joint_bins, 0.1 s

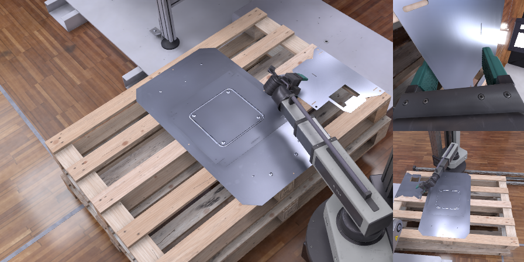R joints 69 105 96 -51 -78 -9, 147 -646 394, -64 -46 -61, -50 -36 79, 72. Torso joints 37. Base. Camera 500 750 1978, 4 -61 -79, -99 5 -9

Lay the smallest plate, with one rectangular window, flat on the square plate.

126 127 127 117 128 132 88 128 128 128 128
